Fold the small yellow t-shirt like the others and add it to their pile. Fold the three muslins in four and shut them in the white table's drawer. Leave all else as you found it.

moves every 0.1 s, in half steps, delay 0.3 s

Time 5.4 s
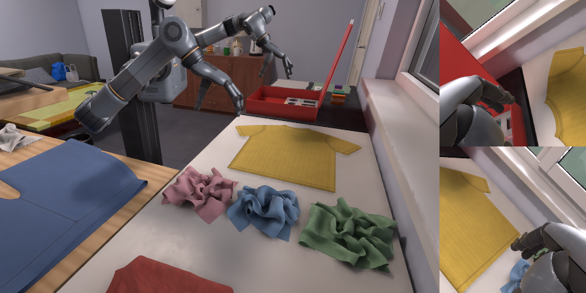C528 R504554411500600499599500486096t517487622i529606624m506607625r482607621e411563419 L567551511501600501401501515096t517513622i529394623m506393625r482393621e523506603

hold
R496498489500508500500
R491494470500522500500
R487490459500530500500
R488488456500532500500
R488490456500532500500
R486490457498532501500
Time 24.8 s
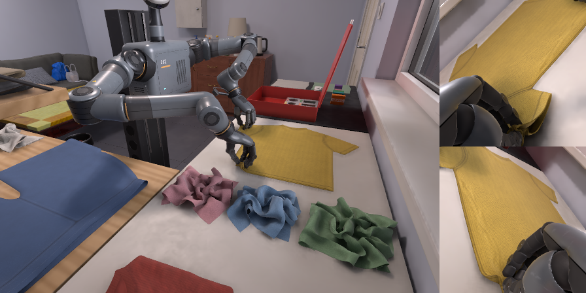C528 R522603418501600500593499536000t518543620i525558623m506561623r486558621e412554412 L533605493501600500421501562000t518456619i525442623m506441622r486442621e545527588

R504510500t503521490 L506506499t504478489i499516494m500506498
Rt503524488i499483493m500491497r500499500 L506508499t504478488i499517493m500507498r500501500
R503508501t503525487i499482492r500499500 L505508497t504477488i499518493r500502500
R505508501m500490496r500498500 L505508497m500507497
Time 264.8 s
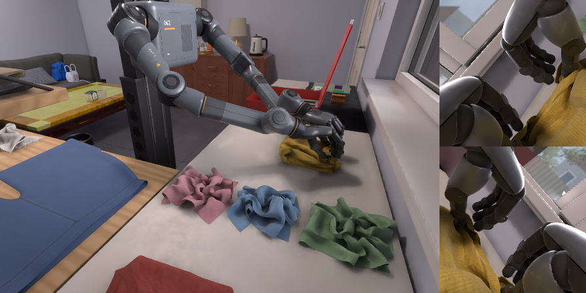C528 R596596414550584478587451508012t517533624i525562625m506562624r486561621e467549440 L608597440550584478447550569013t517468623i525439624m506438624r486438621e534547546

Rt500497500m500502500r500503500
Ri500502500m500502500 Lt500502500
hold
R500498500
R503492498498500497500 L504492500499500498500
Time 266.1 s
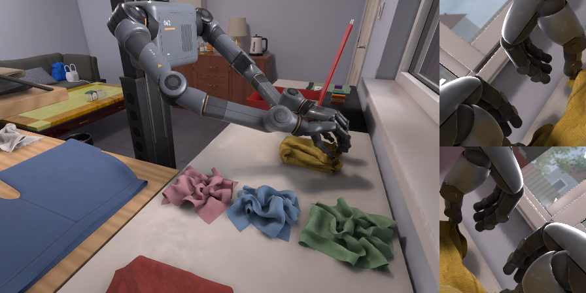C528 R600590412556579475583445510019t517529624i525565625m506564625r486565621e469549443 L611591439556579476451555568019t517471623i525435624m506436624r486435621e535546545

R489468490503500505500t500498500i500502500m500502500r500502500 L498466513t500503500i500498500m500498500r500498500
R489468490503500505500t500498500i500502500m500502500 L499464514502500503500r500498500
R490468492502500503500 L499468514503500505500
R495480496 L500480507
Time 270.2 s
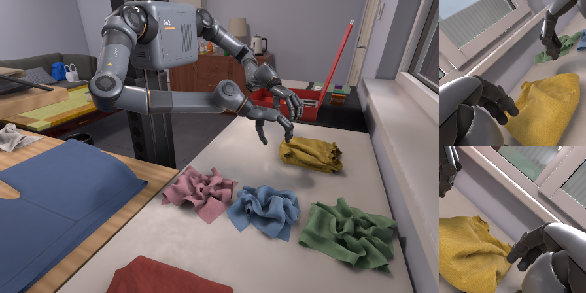C528 R554586424535593491590464476057t517510624i527584625m506584625r484584621e426551424 L573587468518593469453536581057t517490623i527416624m506416624r484416621e540543592

R514520512499518498500 L504520488
R508520505 L502518492
R504518500 L503518493
R504518500 L502518492
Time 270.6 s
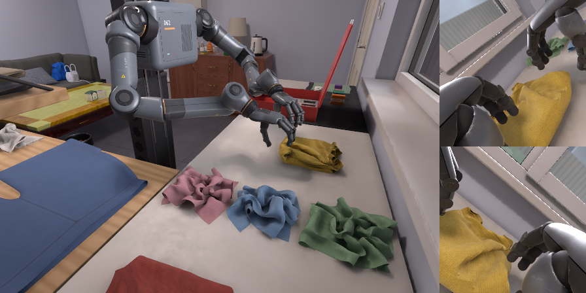C528 R558591428532593483582463456060t517509624i527585625m506585625r484585621e433560434 L574592465517593467459537583060t517492623i527416624m506415624r484415621e540545588

R505518501 L503518493
R505518501 L504518495
R505518501 L503518493
R505516501 L503518493
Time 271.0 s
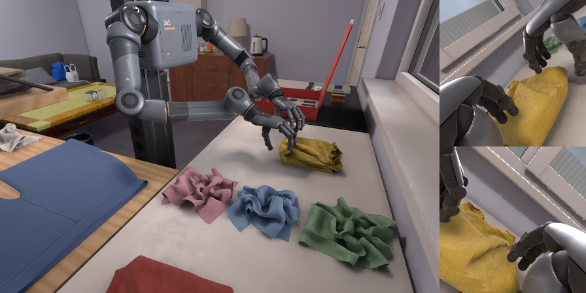C528 R559595428532593482582463456060t517509624i527585625m506585625r484585621e434561436 L574596463517593467459537583060t517492623i527416624m506415624r484415621e539547586

R503510501
hold
hold
L498500501500502500500
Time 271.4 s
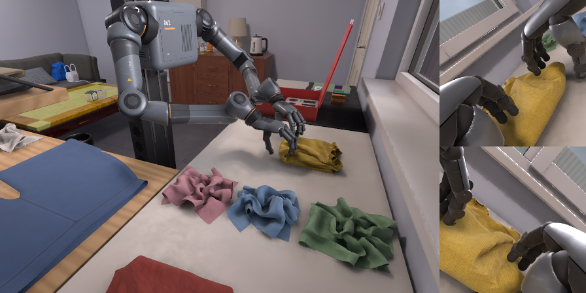C528 R560599428532593482582463456060t517509624i527585625m506585625r484585621e435562437 L575600462517593467459537583060t517492623i527416624m506415624r484415621e537549584

hold
L500500500
hold
hold
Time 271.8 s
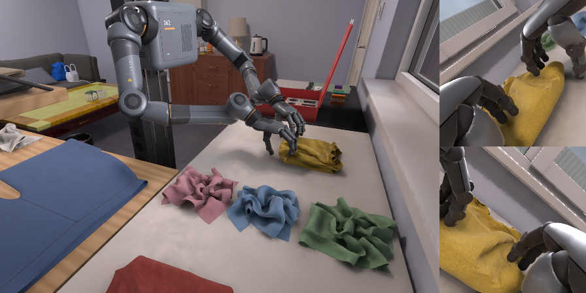C528 R560599428532593482582463456060t517509624i527585625m506585625r484585621e435562437 L575600462517593466459537583060t517492623i527416624m506415624r484415621e538549584

R499500498
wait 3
R503504501 L502502499
R507506503 L502504499
R508506505 L502504499
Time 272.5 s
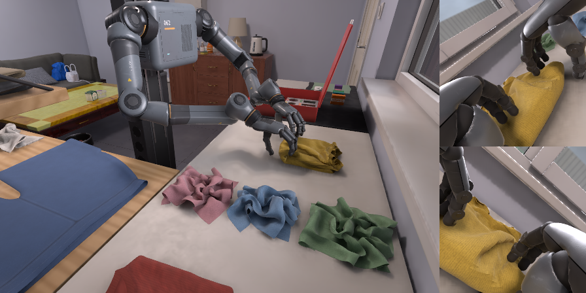C528 R560599427532593482582463456060t517509624i527585625m506585625r484585621e435562437 L575600462517593466459537583060t517492623i527416624m506415624r484415621e538549584

R505504504 L503504501
R502504503 L501504502
hold
hold
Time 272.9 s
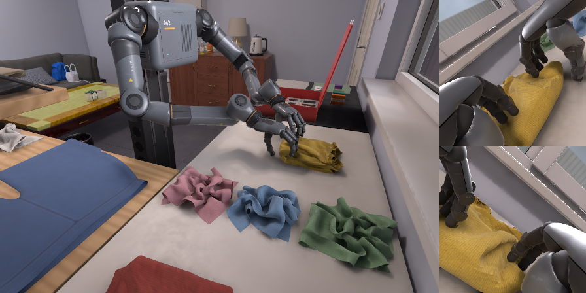C528 R561600428532593482582463456060t516509624i527585625m506585625r484585621e436562438 L575601462517593466459538583060t517492623i527416624m506415624r484415621e537549584

Rt502499500
hold
hold
L502502499
hold
L502504499
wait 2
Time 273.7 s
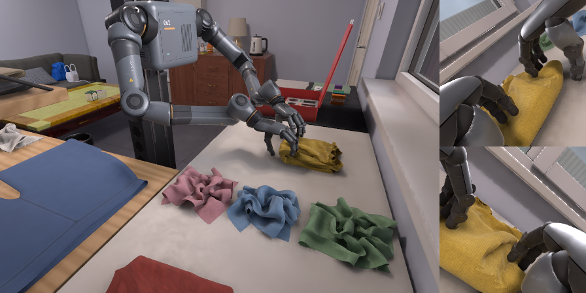C528 R561600428532593482582463456059t517509624i527585625m506585625r484585621e436562438 L575601462517593466459537583060t517492623i527416624m506415624r484415621e537549584

Rt501498500
Rt501501500i500498500m500498500r500497500 Lt500497500i500502500m500502500r500503500
R502504499t500506500i500497500r501494500 L501504497t500494500i500503500m500501500r501507500
R503504498t501515499i499492500m500496500 Lt501487500i499507500m500503500
R505504497t502526496i499486499m500492499r500495500 L502504496t501476497i499513499m500507499r500505500
Rt502528493i499483497m500489498r500495500 L502502496t502474495i499515498m500509499r500504500
R502500499t499493501i500501500m500497500r500498500 L500500496t502477494i499515498m500511499r501506500
R503502498t498485503i500505501m500499501r500498500 L500502496t499513502i500496501m500500501r500502500
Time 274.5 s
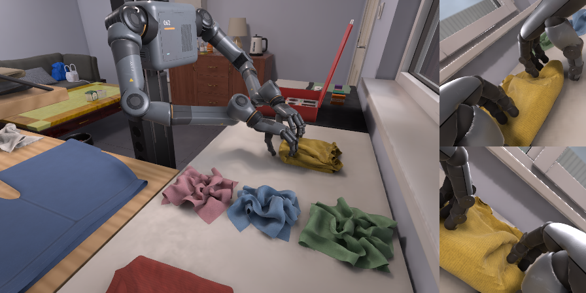C528 R562601428532593482582463456045t517519623i526579625m506582625r484580621e437562438 L576602461517593467459537583047t517483623i526421624m506417624r485421621e537550583

R503504498 L502504496m500500501
R503504498t500497500i500498500m500498500r500498500 L502504496t498516504i501494502m500501501r500502500
R503506498t500504500i500498500m500499500r501494500 L502504496
R503506498t501513498i500494499m500497499 L502504496t500499501i500502500r500503500
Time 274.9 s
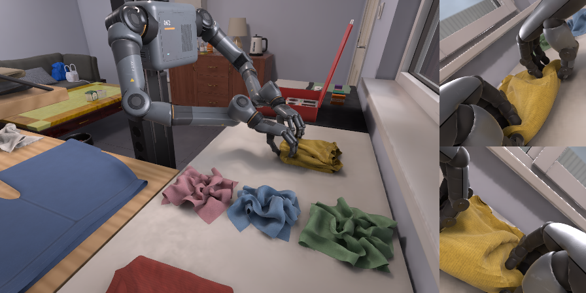C528 R563601428532593482582463456038t517521623i526575625m506576624r485577621e438562438 L576602460517593466459537583025t518469621i526430624m506425624r485425621e537550582

R503504498t502522495i499489498m500495499 L502506496t500498500i500502500r500505500
R505500497t503532488i499482495m500490497r500497500 L502506496t501490498i500506498m500503499r501506500
R505500497t503528488i499483495m500489497r500496500 L502504496t502479494i499512497m500506498
R503502498t502518492i499487496m500490498r500495500 Lt503469489i499518495m500510497
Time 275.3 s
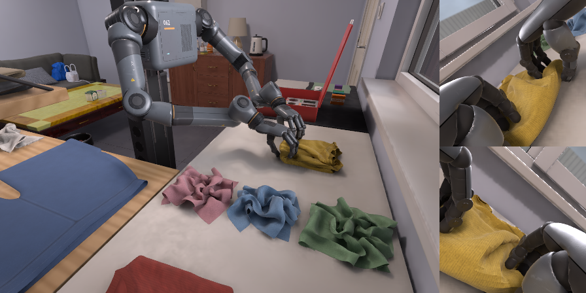C528 R563602427532593482582463456027t517528622i526570624m506573624r485571621e438562439 L576602460517593466459538583034t517478624i526428625m506427625r485428621e537550581

R503504498i499487496r500495500 L501500497t503472488i499517495m500510497r500502500
R503504498t502516493i499485496m500492499r500496500 L501502497t502481491i499514495m500508498r500503500
R503506498t503518492i499484495m500491498r500496500 L502504496t503481491i499516495m500507498r500504500
R504506500i499483494r500496500 L502506496m500507499r500504500
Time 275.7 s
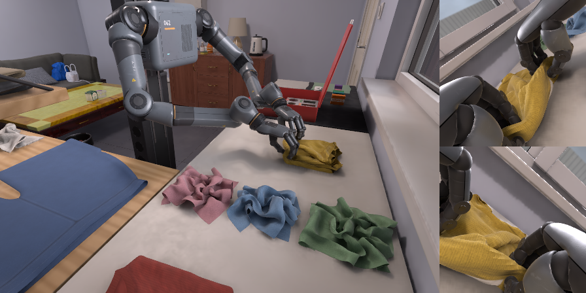C528 R564602427532593482582463456002t518545618i525563623m506566623r486566621e439562439 L577603459517593466459537583005t518458618i525438623m506434622r486433621e537550580

R503504498t503520490i499482493m500490496r500496500 L502506496t503480490i499518494m500508498r500504500
Ri498481493m500490497 L504506495t503479490m500508498r500504500
R503504498t503520490 Lt503478489i498519493m500508497
L503504498t503477489m500509497r500503500
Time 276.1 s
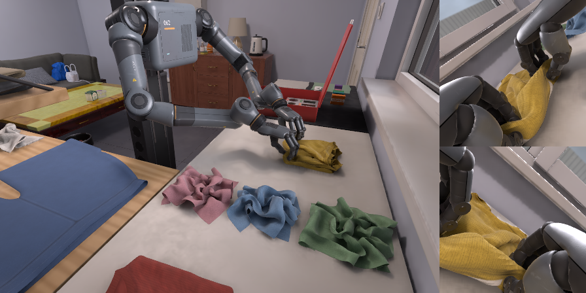C528 R565603427533593482581463456002t518545619i525563624m506564624r486562621e440562439 L577604458517593466459538583003t518457619i525438623m506437623r486438621e537551579

R503504498t503522489m500490496r500498500 L503504498i498520493
R503504498i498480492
Rm500489496r500498500 L501504497t503476488i498521492m500509497r500502499
R501504497 Li498521492m500510497
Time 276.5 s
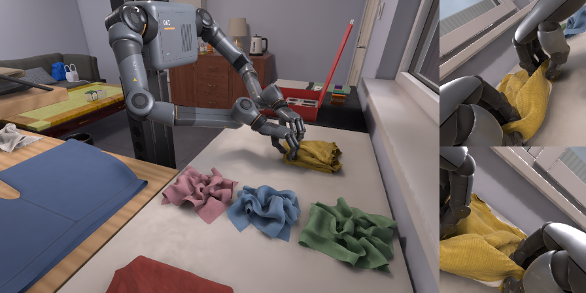C528 R565603426533593482581463456001t518545619i525562624m506564624r486560621e440562439 L578604458517593466459538583003t519457620i525438624m506438623r486441621e537551578

Lt503475487
Rt503522488i498479492 Li498522491m500510496r500501500
Rr500499500 Lr500502500
hold
Rt503523488r500498500
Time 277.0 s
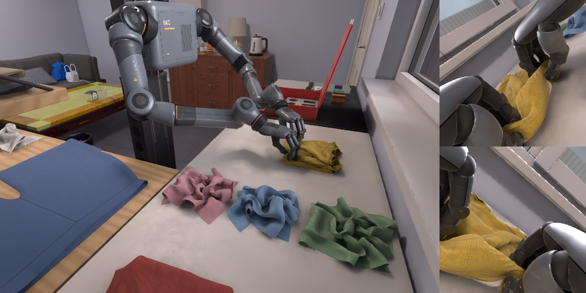C528 R566603426533593482581463456001t518545619i525562625m506563624r486558622e441562439 L578604457517593466459538583002t519457620i525438625m506439624r487445621e537551578

Rm500489496
hold
hold
Ri498478491m500488495
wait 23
Lt503474486
hold
hold
hold
R502502499 L502502499
R502488496 L505488497501498502500
R506474494501500502500 L507474496
R508466493 L510466497503498501500
R509462495501500502500 L510462497503498501500m500510495
R508462493 L509462495503498501500
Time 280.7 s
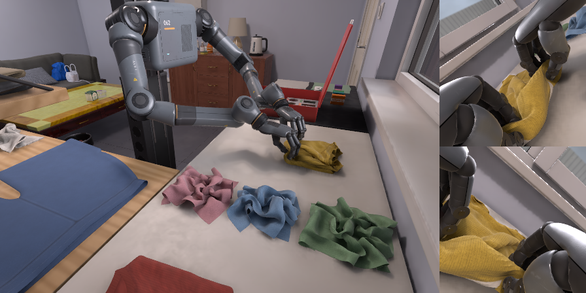C528 R566600426532593482582463456001t518545620i525562625m506563625r487557622e441561438 L578601457516593467458537583002t519457620i525438625m506439624r487445621e538549578

R508462493501500502500 L510462497503498501500
R508464493502500503500 L510462497503498501500m500510496
R506466494 L510464497501498502500
R507464496501500502500 L510464497501498502500
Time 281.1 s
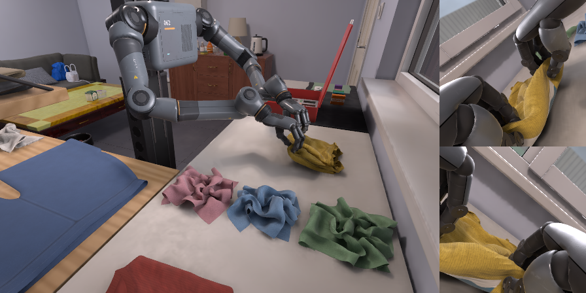C528 R568592424531594483582465455001t518545620i525562625m506563625r487557622e443559436 L581593456517594469457535583002t519457620i525438625m506439624r487445621e543544578

R507464496501500502500 L508464498504498502500i498523491
R507464496501500502500 L507462496
R509464495502500503500t503524487e514482485 L510464497503498501500
R509464495e514482485 L508464498503498501500t503473486m500511495
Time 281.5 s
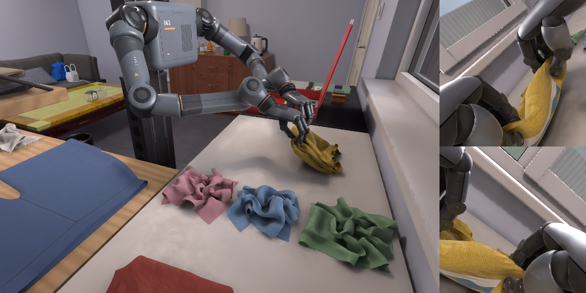C528 R570584423529594484583467455001t518545620i525562625m506563625r487557622e445556433 L583585455516594471455533583002t518457620i525438625m506439624r487445621e546538577

R507464496501500502500e514484489 L507462496503498501500r500501500
R507464496501500502500 L510464497503498501500
R507464496501500502500 L508464498503498501500
R507466496500500504500 L507464496503498501500i498523490e514468496
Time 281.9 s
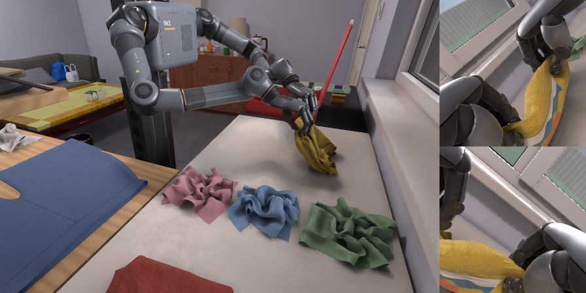C528 R571576422528595485583469455001t518545620i525562625m506563625r487557622e448553430 L585577455516595473453531583002t518457621i525438625m506440624r487445621e549533577

R507462496 L507464496e513468494
R505462497501502502500 L508462498501500502500e510474497
R503462498 L503462498501500502500
R502462499501500502500 L500460500503498501500
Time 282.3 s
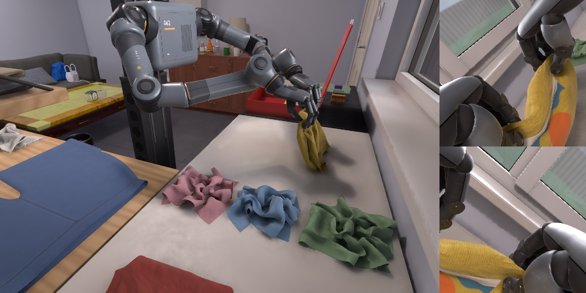C528 R573568422526596486584471455001t518545620i525562625m506563625r487557622e452549429 L586569454515595475452530582002t518457621i525438625m506440624r487446621e552527575

R500462500 L500460500
R500460500 L502462499501500502500
R502462499501500502500 L502462499501500502500
R502462499 L502462499
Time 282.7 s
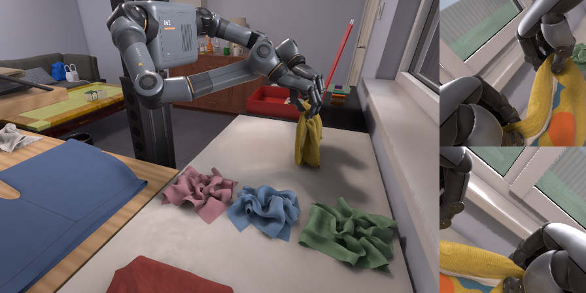C528 R573560422525596487584472454001t518545620i525562625m506563625r487557622e454547428 L587561454515596476451528582002t518457621i525438625m506440624r487446621e553522575

R502462499501500502500 L502462499
R501460497 L502462499503500501500
R500462500 L503460501
R500462500501500502500 L502462499503498501500
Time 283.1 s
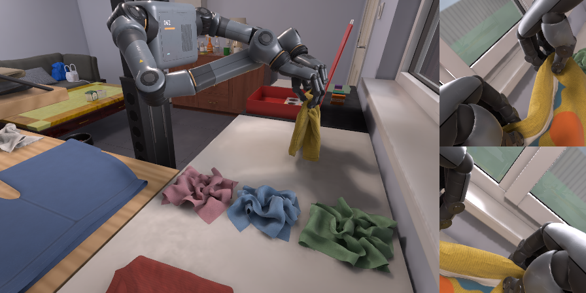C528 R573552421524596487585473454001t518545620i525562625m506563625r487557622e457543426 L587553453514596476450527582002t518457621i525438625m506440624r487446621e555518575

R502464499 L502464499
R502478499 L500478500
hold
hold
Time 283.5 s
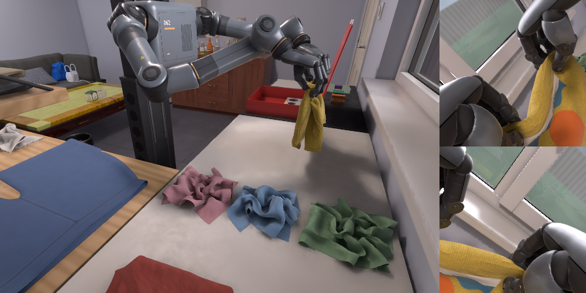C528 R574544421523597488585474454001t518545620i525562625m506563625r487557622e459540426 L588544453514597478449526582002t518457621i525438625m506440624r487446621e556514573

hold
hold
hold
hold
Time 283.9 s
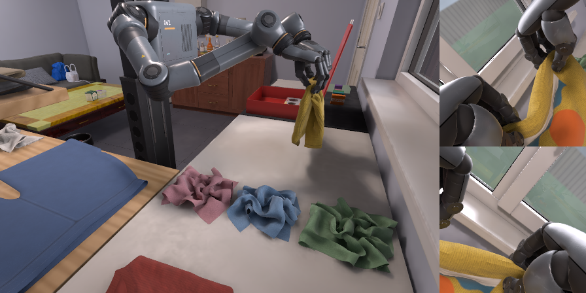C528 R574543421523597488585474454001t518545620i525562625m506563625r487557622e460540425 L588543453514597478449526582002t518457621i525438625m506440624r487446621e556513574

hold
hold
hold
R515502493 L515502493
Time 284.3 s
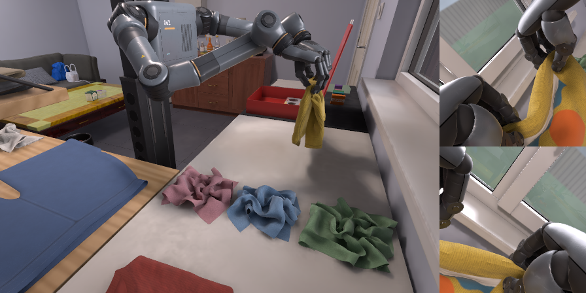C528 R574543421523597488585474454001t518545620i525562625m506563625r487557622e460540426 L588543453514597478450526582002t518457621i525438625m506440624r487446621e556513574

R533506485499500498500 L531504486497498499500e502492485
R541508482499498498500e523484503 L541506482e502496480
R541508482497498499500e523482503 L541506482497498499500e500502477
R538506482 L536504483
